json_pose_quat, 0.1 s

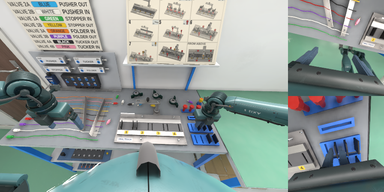R 422 -305 37, 0 0 -100, 0 -100 0, 18. L 314 326 187, 0 0 -100, 0 -100 0, 110. Base. Head 2 44. Camera 111 2 564, 72 2 -70, 3 -100 0
{"right": {"position": [0.422, -0.305, 0.037], "rotation": [0.002, 1.000, -0.001, 0.000], "gripper": 0.018}, "left": {"position": [0.314, 0.326, 0.187], "rotation": [0.001, 1.000, 0.000, -0.002], "gripper": 0.110}, "base": [0.000, 0.000, 0.000], "head": [0.030, 0.772]}

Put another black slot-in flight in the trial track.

{"right": {"gripper": 0.000}, "left": {"rotation": [0.001, 1.000, 0.000, -0.001]}}
